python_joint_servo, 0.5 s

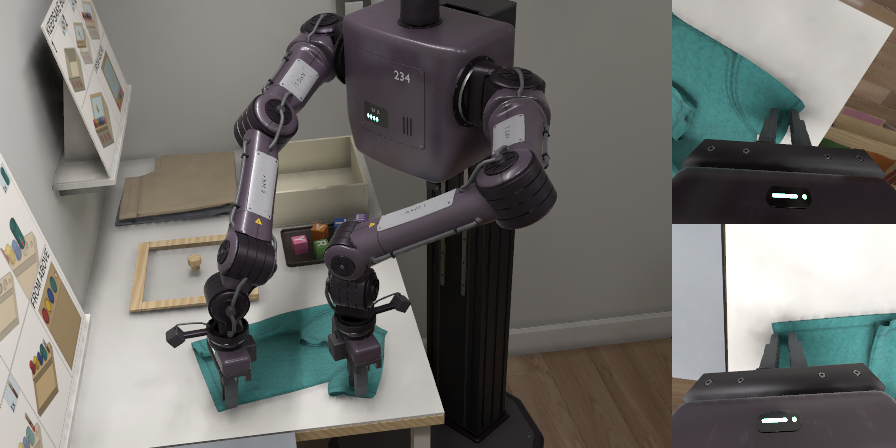R joints 84 -21 -133 29 -62 27 -7, 600 43 15, 8 -4 -100, -40 -92 1, 13. L joints 94 40 -122 106 -61 -5 -50, 428 184 15, 0 -1 -100, 40 92 0, 17. Torso joints 732. Base. Camera 1279 1072 1096, -58 -63 -52, -71 70 -5
right.servo_j([1.468, -0.365, -2.323, 0.498, -1.076, 0.464, -0.119])
right.gripper.move(0.013)
left.servo_j([1.639, 0.703, -2.123, 1.848, -1.060, -0.087, -0.876])
left.gripper.move(0.017)
torso.move(0.732)
base.move(0.000, 0.000, 0.000)

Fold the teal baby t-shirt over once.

right.servo_j([1.481, -0.327, -2.285, 0.557, -1.071, 0.424, -0.113])
right.gripper.move(0.008)
left.servo_j([1.632, 0.696, -2.119, 1.853, -1.060, -0.097, -0.857])
left.gripper.move(0.012)
